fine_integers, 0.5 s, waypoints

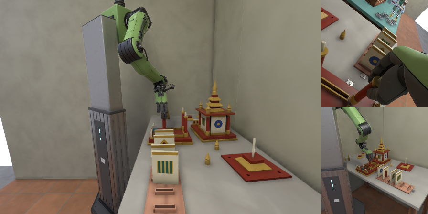R 29 -358 151, -3 -3 -100, -75 -66 4, 10, tips 15 35 124, 23 61 125, 6 60 125, -10 36 63. Base. Camera -572 -852 354, 74 64 -19, 65 -76 -3
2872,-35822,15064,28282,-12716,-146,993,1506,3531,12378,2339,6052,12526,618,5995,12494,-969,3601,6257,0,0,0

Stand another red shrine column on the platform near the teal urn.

2864,-35809,14212,28170,-12981,-145,0,1657,4946,11895,2192,5251,12269,584,5308,12193,-971,3593,6256,-3,0,-1
